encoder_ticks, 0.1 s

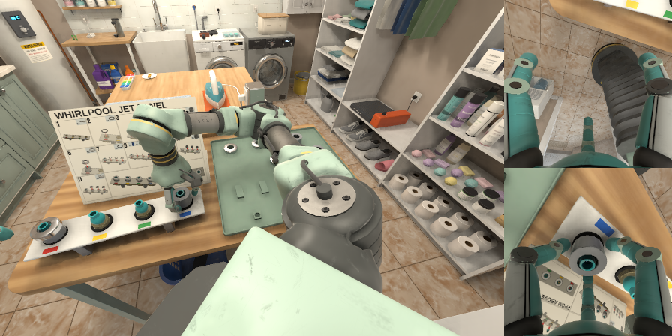R joints 67 53 -62 121 -145 132 137, 420 -263 92, 0 0 -100, 53 85 0, 58, tips 0 -37 146, 32 18 147, -32 18 146. L joints 110 25 -91 95 -111 118 -58, 483 88 261, 0 0 -100, 0 -100 0, 142, tips 0 82 147, 71 -41 147, -71 -41 147. Torso joints 380. Base. Head -59 45. Camera 68 -71 557, 36 -61 -71, -86 -51 0
2814,2650,1338,3424,393,3546,3612,58,0,-37,146,32,18,147,-32,18,146,3300,2328,1016,3133,786,3389,1388,142,0,82,147,71,-41,147,-71,-41,147,380,0,0,2048,1374,2560

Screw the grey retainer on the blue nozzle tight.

2873,2666,1255,3426,457,3467,3259,57,0,-36,146,32,18,146,-32,18,146,3300,2328,1016,3133,786,3389,1388,142,0,82,147,71,-41,147,-71,-41,147,380,0,0,2048,1374,2560
